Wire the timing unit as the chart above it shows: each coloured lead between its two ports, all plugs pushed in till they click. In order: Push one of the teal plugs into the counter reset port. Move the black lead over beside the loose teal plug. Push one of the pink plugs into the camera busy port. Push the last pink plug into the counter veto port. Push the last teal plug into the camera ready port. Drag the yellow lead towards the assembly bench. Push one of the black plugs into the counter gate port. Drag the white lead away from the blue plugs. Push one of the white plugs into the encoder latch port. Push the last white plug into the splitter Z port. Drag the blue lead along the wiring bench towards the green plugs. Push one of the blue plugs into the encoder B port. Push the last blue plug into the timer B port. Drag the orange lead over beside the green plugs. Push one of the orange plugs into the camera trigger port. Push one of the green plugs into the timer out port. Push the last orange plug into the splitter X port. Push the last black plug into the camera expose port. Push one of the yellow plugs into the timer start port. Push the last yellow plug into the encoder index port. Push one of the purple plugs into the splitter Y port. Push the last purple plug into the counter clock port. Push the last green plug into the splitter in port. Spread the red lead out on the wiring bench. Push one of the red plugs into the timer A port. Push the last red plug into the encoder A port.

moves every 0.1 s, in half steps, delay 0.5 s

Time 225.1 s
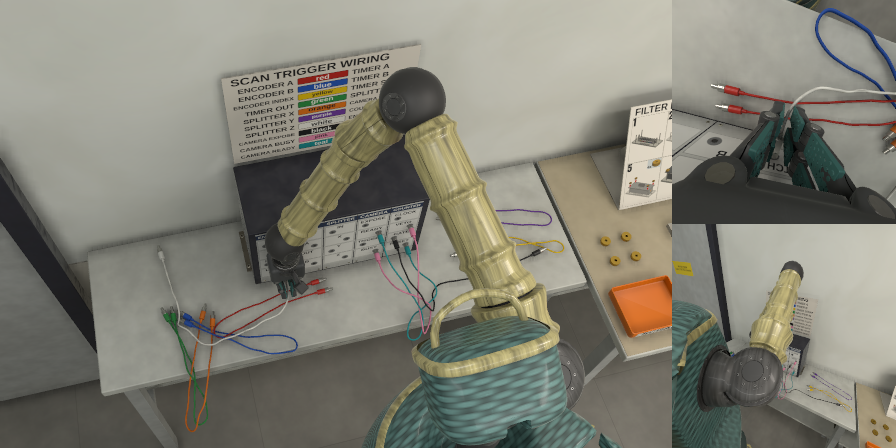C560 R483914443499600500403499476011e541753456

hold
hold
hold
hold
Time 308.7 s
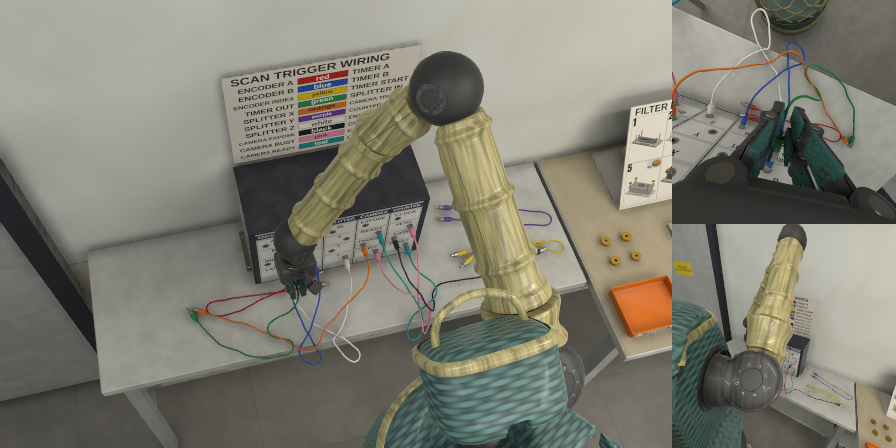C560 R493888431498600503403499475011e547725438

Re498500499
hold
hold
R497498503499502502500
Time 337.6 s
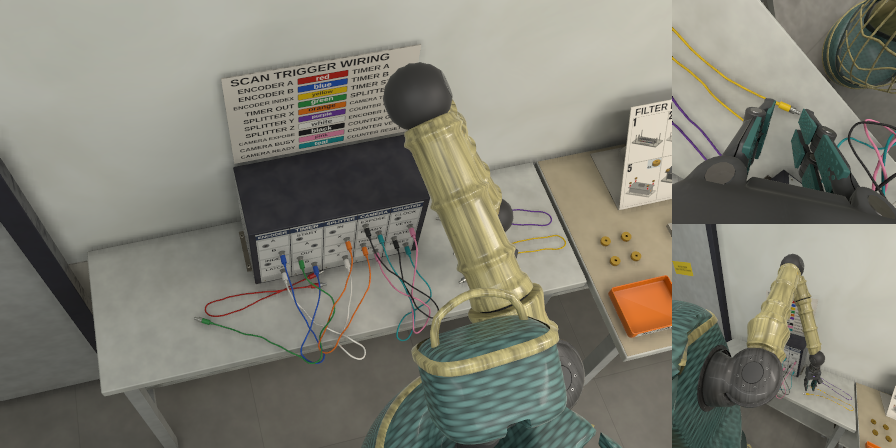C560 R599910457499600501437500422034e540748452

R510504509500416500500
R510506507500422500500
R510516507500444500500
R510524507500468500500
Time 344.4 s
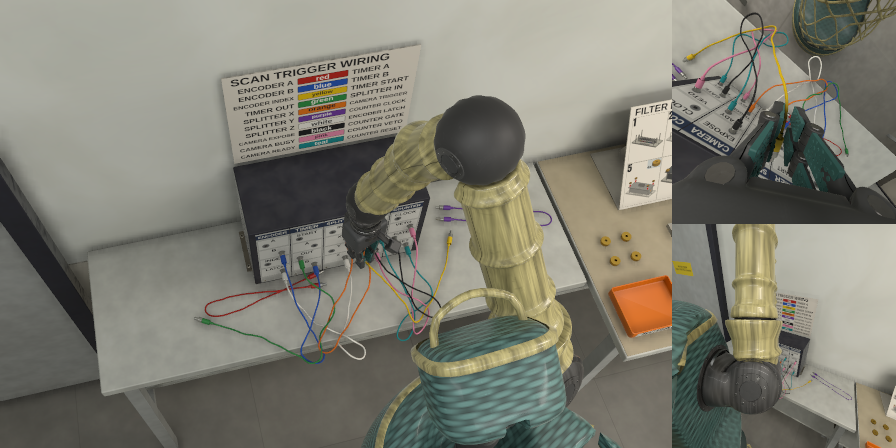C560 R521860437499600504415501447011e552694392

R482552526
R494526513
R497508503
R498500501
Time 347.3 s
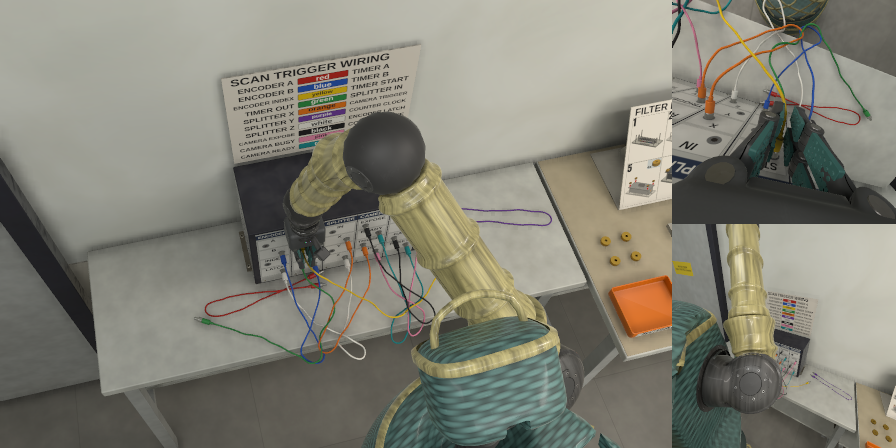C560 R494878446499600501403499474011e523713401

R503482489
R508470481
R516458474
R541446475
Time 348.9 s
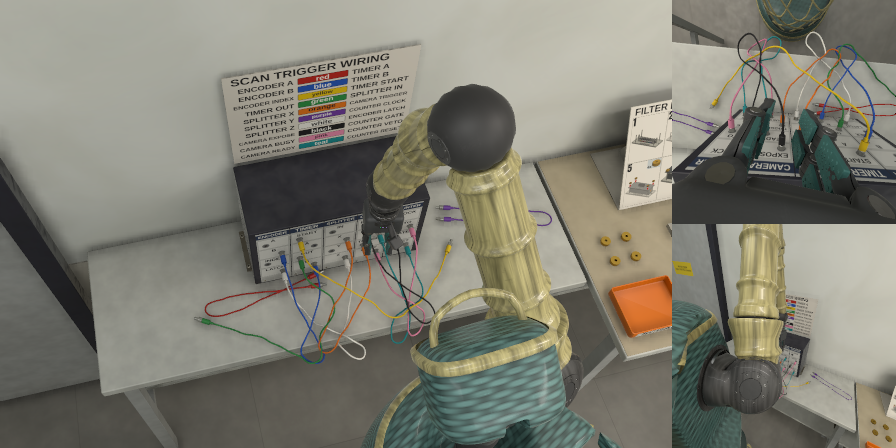C560 R541865449499600502400499501035e554697403

R583582538501518498500
R572592537501514496500
R565598534501510498500
R552602528501506498500
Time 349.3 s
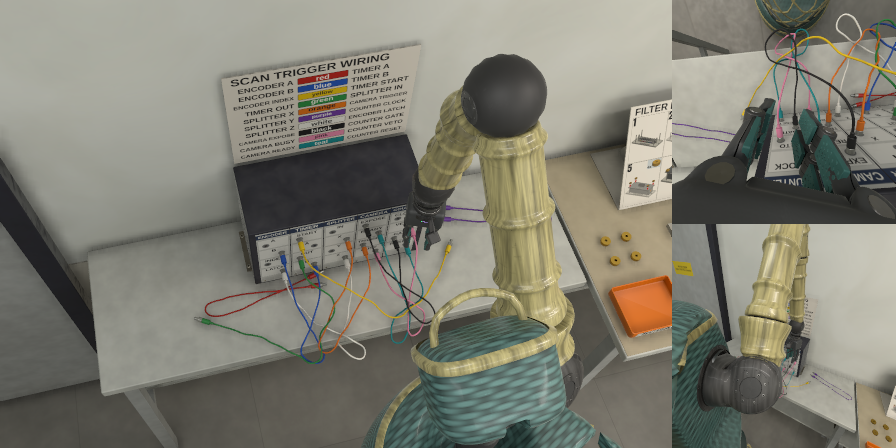C560 R564876457499600502402499519035e568703422

R540602520
R524582511
R509558505
R502530501
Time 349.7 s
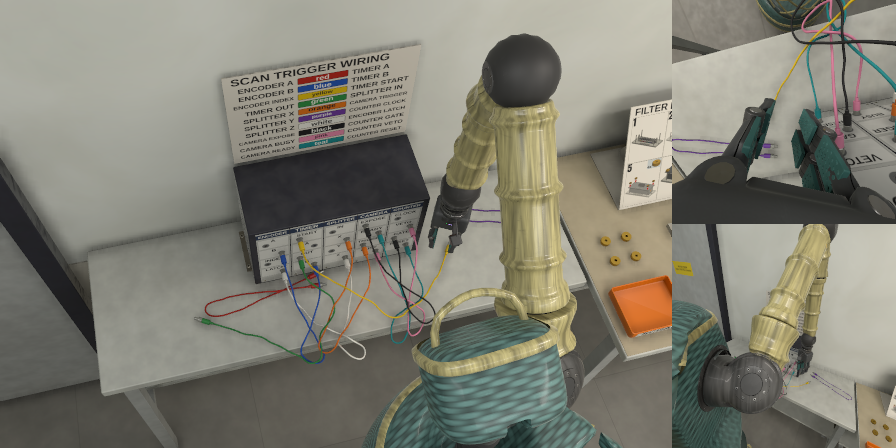C560 R579893464500600501404499529035e577715439

R501510498
hold
hold
hold
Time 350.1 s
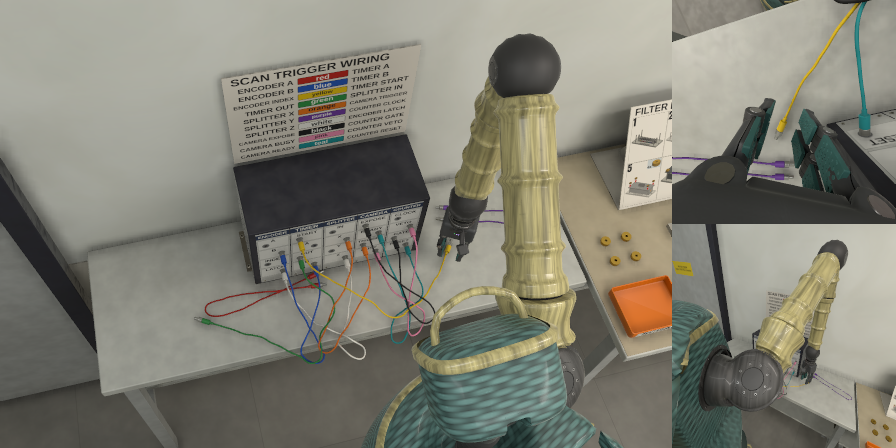C560 R586914469500600501405500530035e586736460

hold
R492518506500512500490
R486536510500520500500
R489538507500514500500
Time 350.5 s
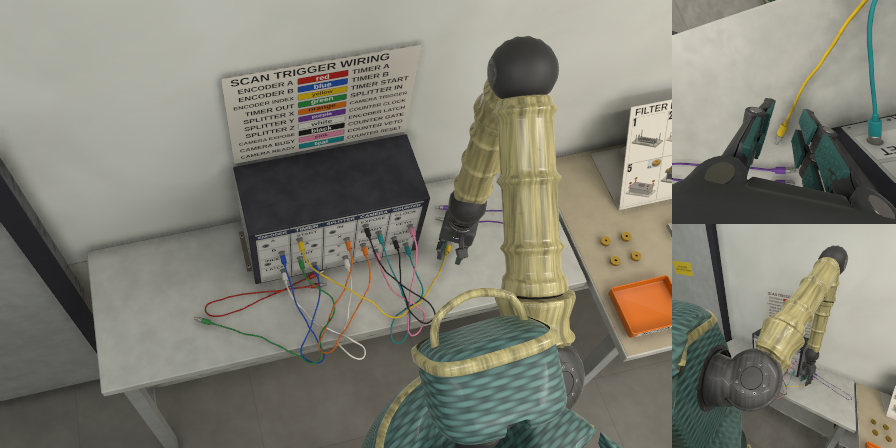C560 R586915468501600501405500530035e586738461

R497532503
R499524498
R499516496
R499510498
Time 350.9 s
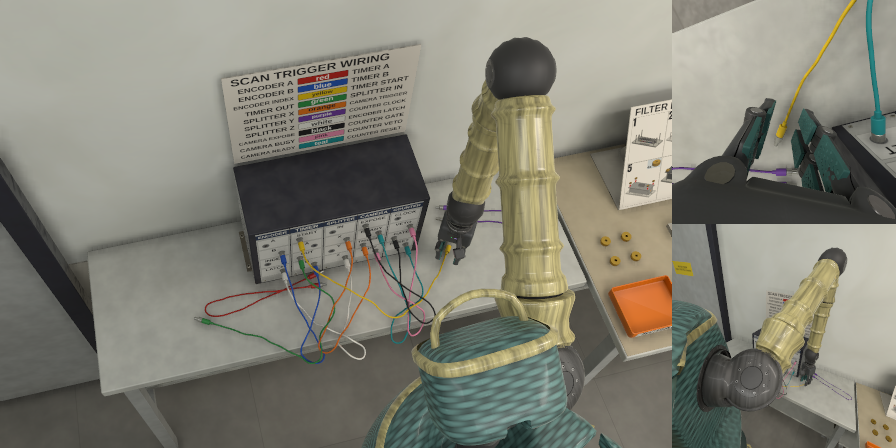C560 R585919470501600501407500538024e585742463

R500504500502500501475
hold
hold
hold
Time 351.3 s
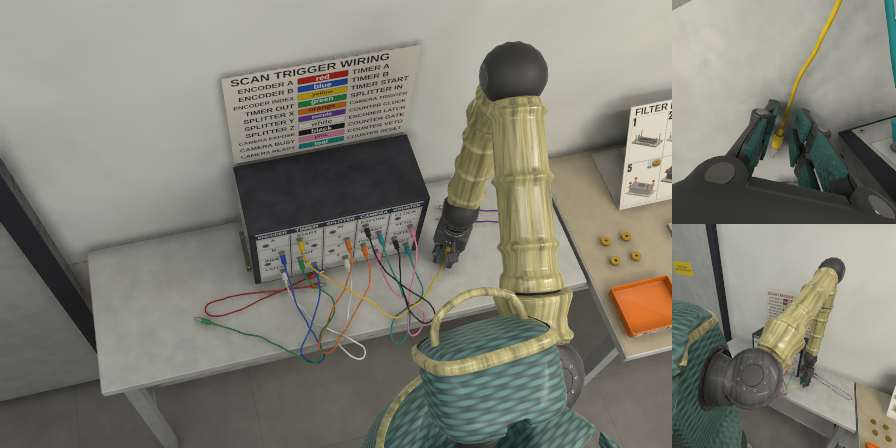C560 R584925470501600501408500540025e585748466

hold
hold
hold
Re484502499
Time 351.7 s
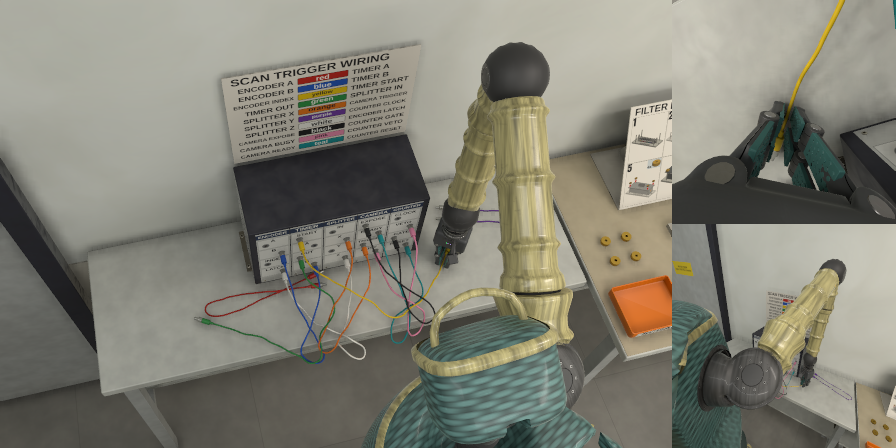C560 R585926470500600502408499540011e587748467

hold
hold
Re488502498
hold
Re485502500
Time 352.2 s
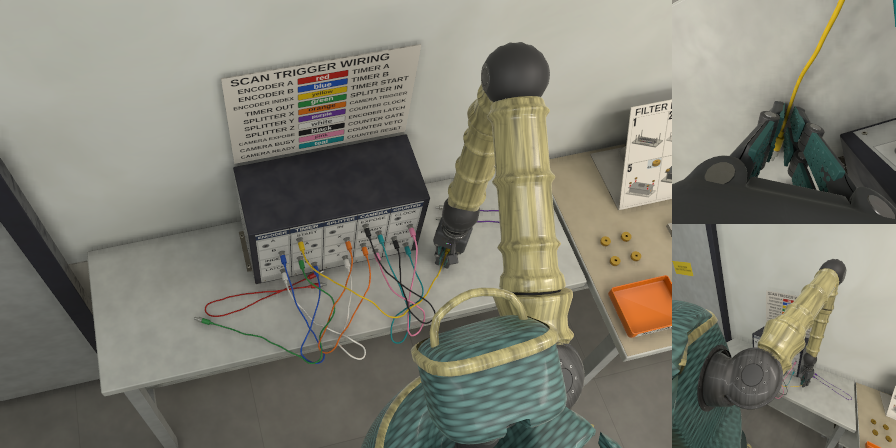C560 R584926470500600502408499540011e585748467

hold
R500500500
Re486500498
R501492498
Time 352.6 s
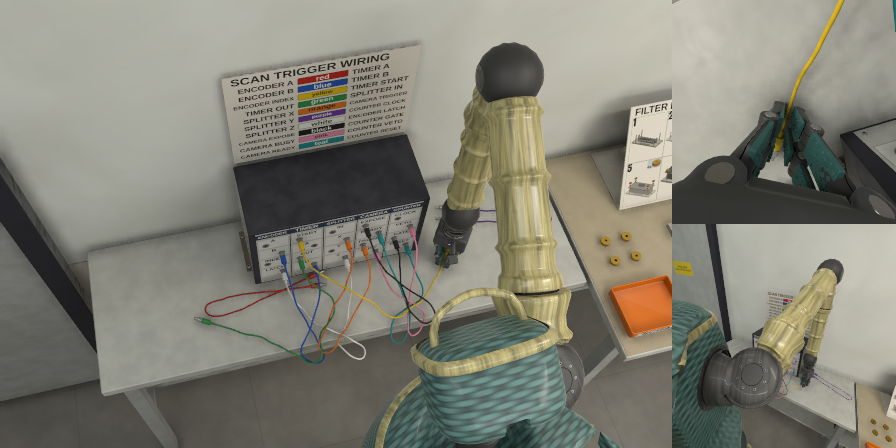C560 R584926470500600502408499540011e583748466

R499480498
R499462496
R498444493
R495420490
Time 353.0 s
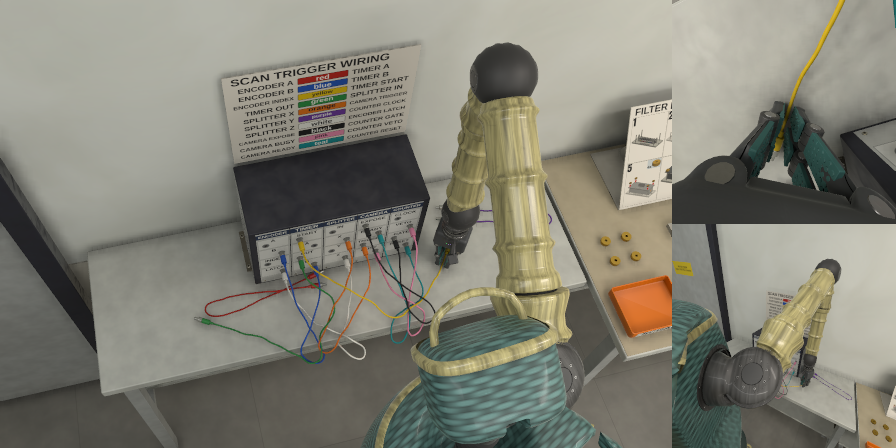C560 R584926470500600502408499540011e580748466

R490398484499500498500
R481388480499496498500
R470388476498490499500
R457392470500486500500
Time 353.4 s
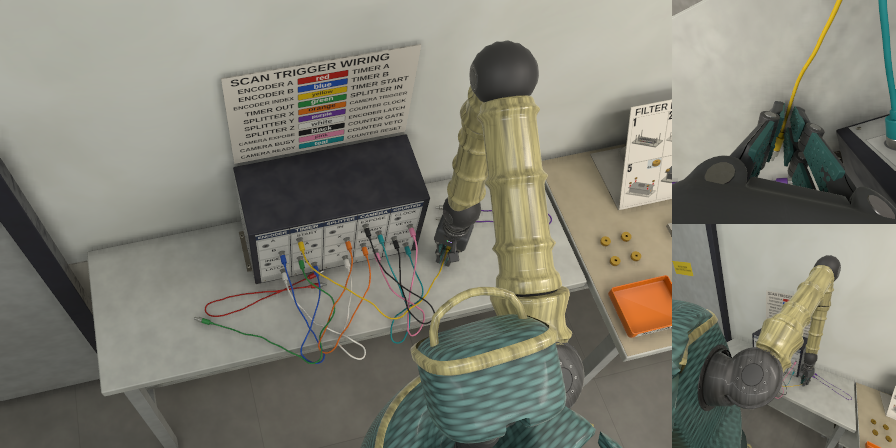C560 R584920469500600502408499540011e582740462

R445402462500484500500
R431416452498484499500
R419430442498484499500
R412446438500482500500
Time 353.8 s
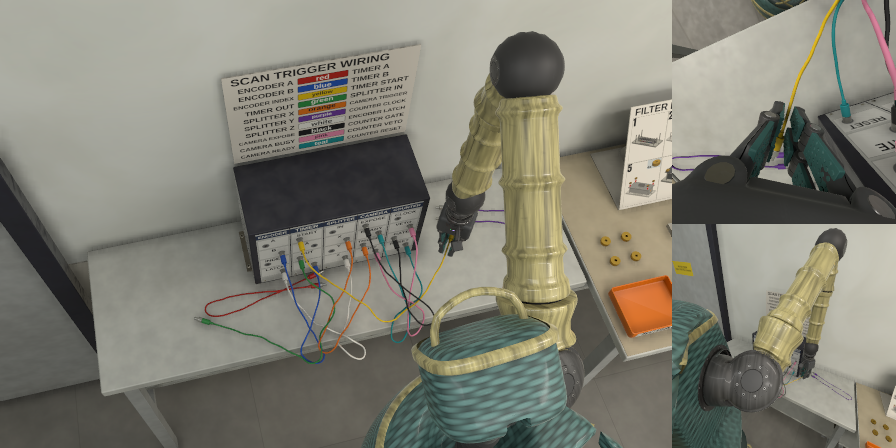C560 R581897466500600502407500538011e586718445

R407460434500482500500e457468435
R402474430500484500500
R403486428498484501500
R404498425498482501500
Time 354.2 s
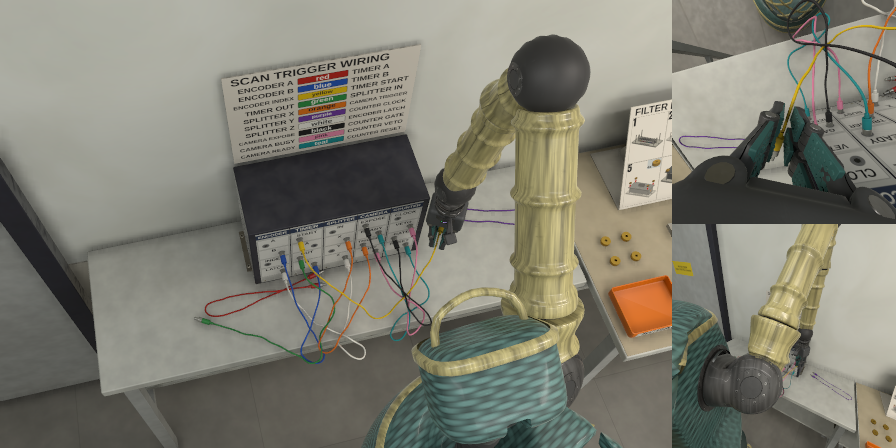C560 R568877457500600502404500526011e581702424

R407508421499482502500
R411516416499482504500
R414520411497482503500
R416526412498482501500
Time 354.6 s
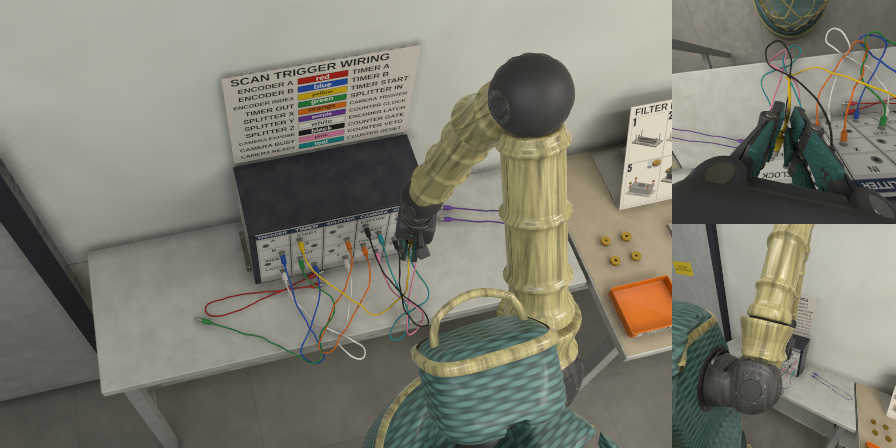C560 R548869442501600504401501514011e567697410

R414532417499482502500e418524469
R408536426499484502500e420530474
R399536440498484501500e423536477
R392534465497484503500e432540490
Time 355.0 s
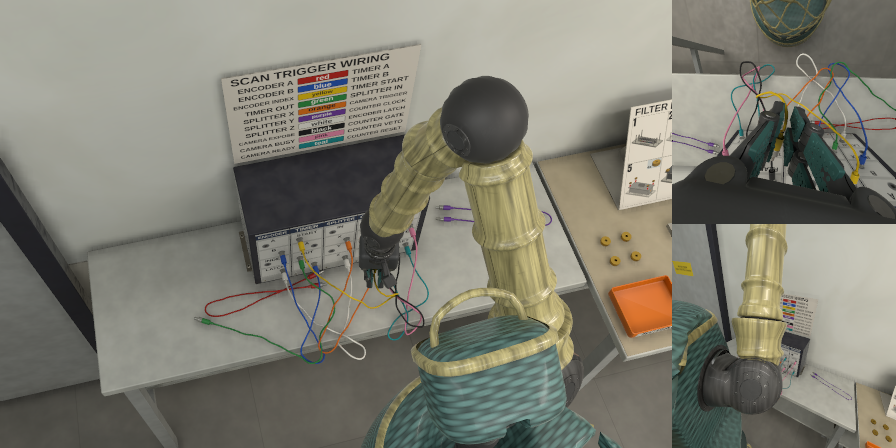C560 R528871424501600504400501500011e549698399

R389530495497484503500e445540508
R395524535499488502500e464540537
R410520569499492502500e479540561
R432528592e486544573
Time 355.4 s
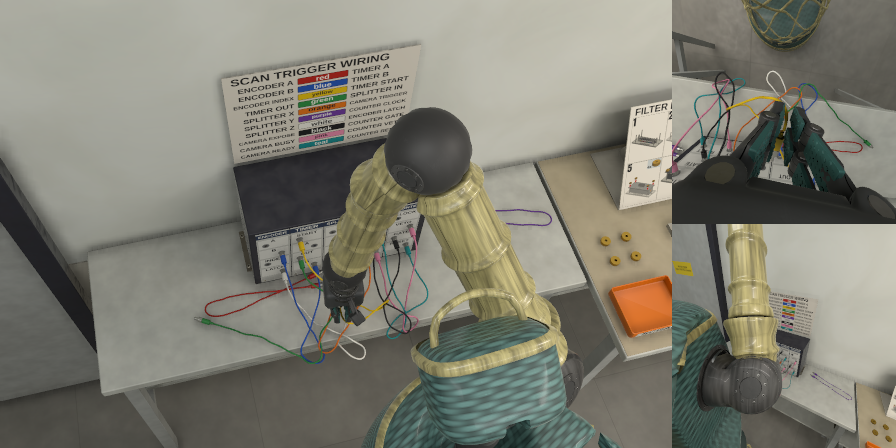C560 R509878407501600504401501488011e529704390

R453542599e484554574
R471560587e475562568
R483570570e468566557
R490564545e469556539
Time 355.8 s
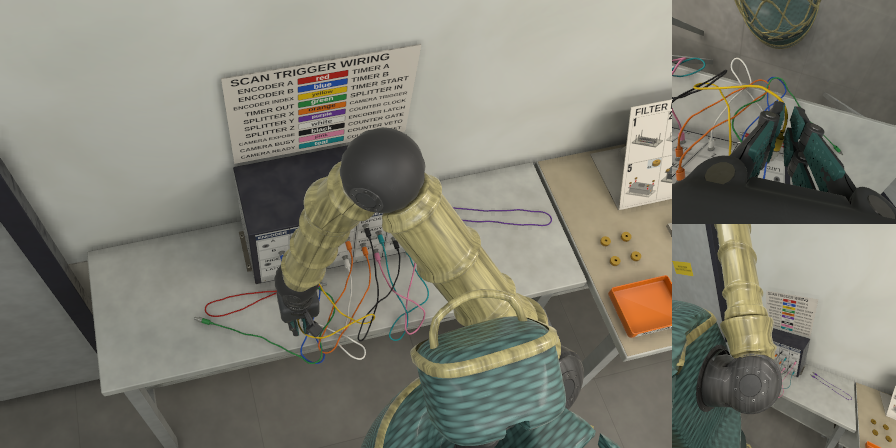C560 R488883408500600504402501478011e521711393

R494546525
R499522510
R499506504
hold
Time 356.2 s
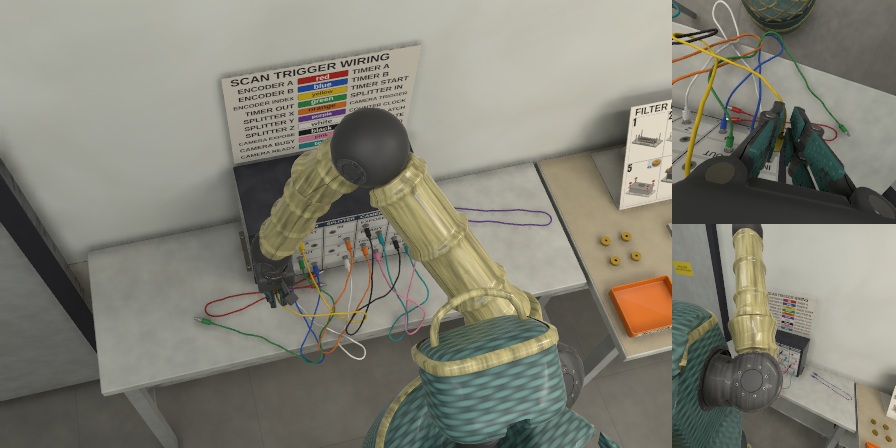C560 R477894430500600502403500477011e516726413

hold
hold
R497500503498498499500
R495500509498498501500
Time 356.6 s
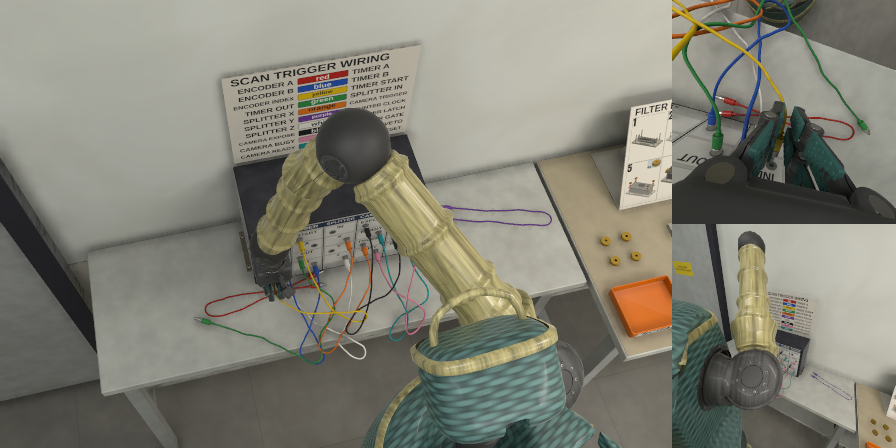C560 R476902436499600503403500477011e513732417

R497500511498498501500
R497500511
R495500509
R495498509
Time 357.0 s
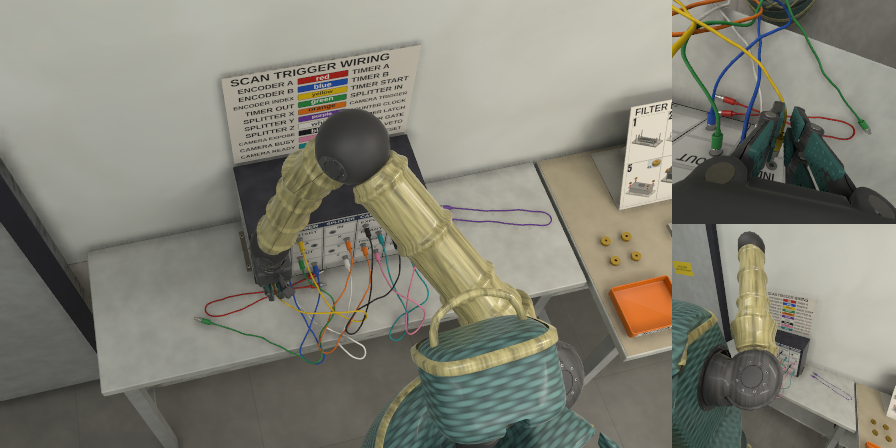C560 R475902436499600503403500477011e513732417

R496498511
R497500518
R496500520
R495500517
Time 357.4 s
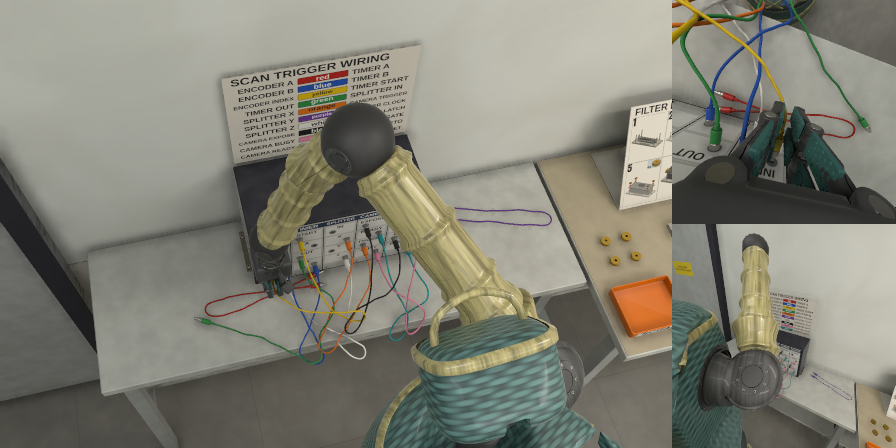C560 R475902439499600502403499475011e516733421

R495500517506500502500
R496502511508500502500
hold
hold
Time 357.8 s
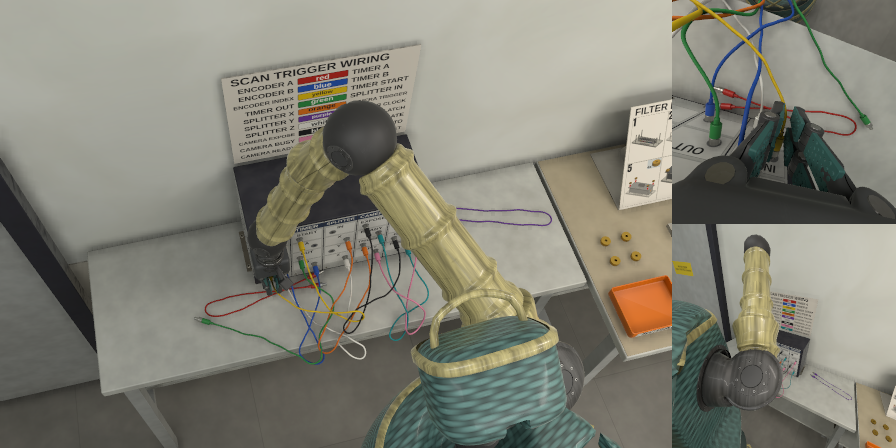C560 R474902440499600501403499475011e516734422

R498500508
R499500504502500501510
hold
hold
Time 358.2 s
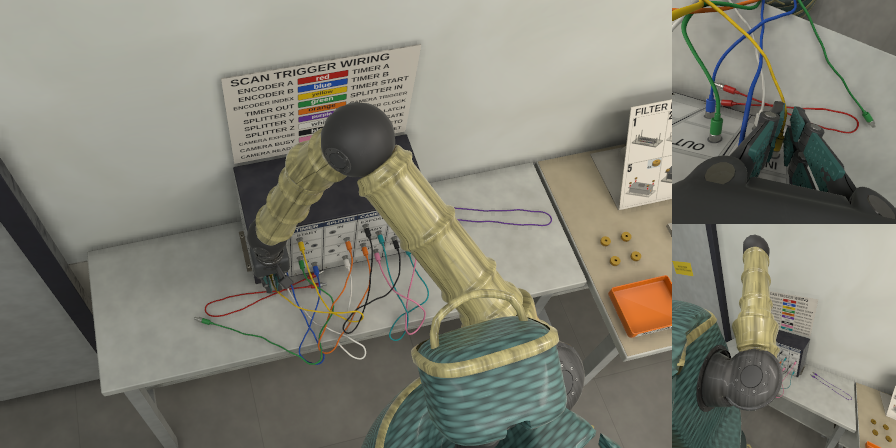C560 R474902441499600503403499475011e515734421

R500500500502500501500
hold
R501492496
R503482489
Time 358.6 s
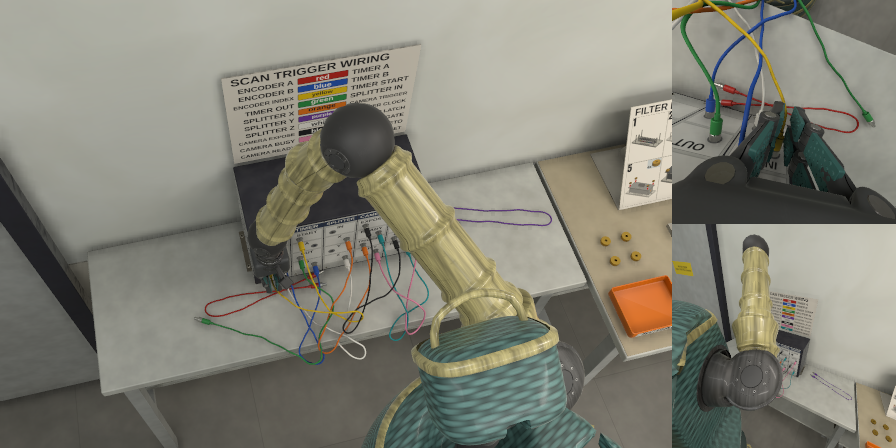C560 R474902442498600503403499475018e515734421

R506468479
R513452472
R523430465
R539412462500498500513
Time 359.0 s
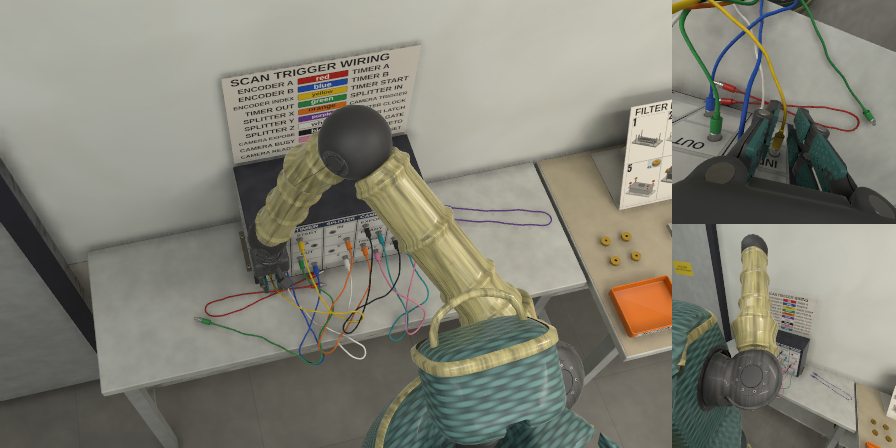C560 R474902442498600504403499475022e515733420

R559406466498488499500
R577408475498476499500e609422491
R594424493498468499500e621432508
R607440505499464498500e624446519
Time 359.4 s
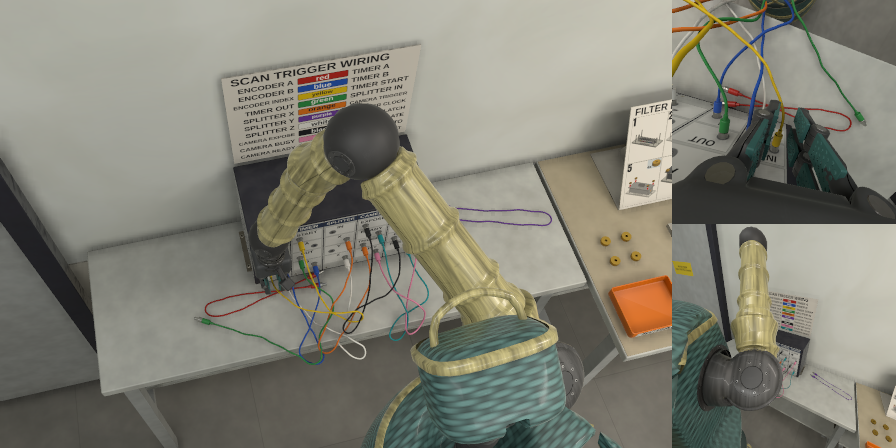C560 R476894437498600504403499475022e520723413

R613458514499462498500e623462527
R617472521499464498500
R621486529499466498500
R621494535499466498500
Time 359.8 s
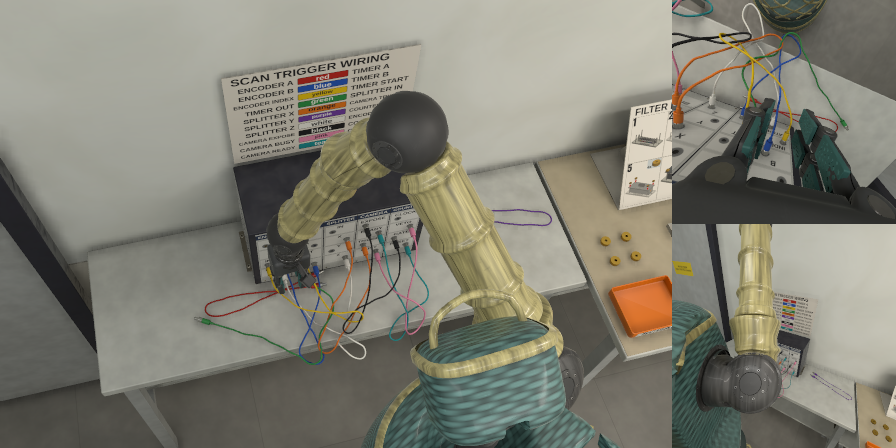C560 R490873430497600504407499463035e542706409

R620502539499466498500
R617506542499468498500e616508538
R615510548499468496500e614516537
R614516551501468496500e611522534
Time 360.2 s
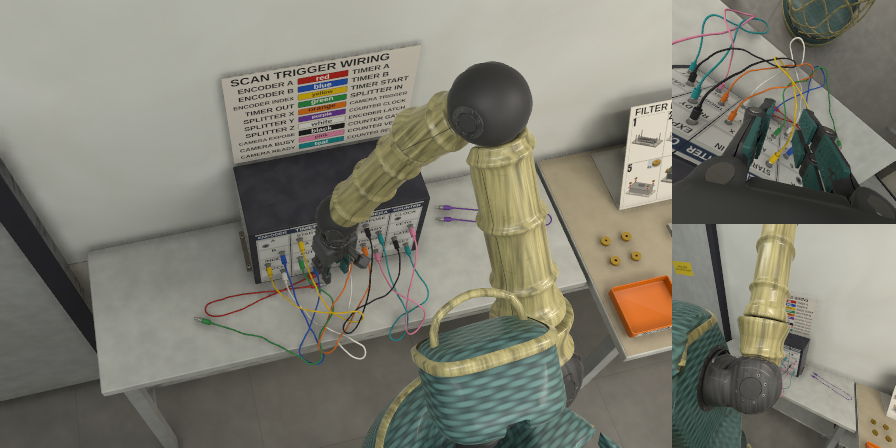C560 R515865434496600503421499439035e569699415

R608522558501468498500
R604528563501468498500
R598536570501468496500
R590542576501468496500e588554540
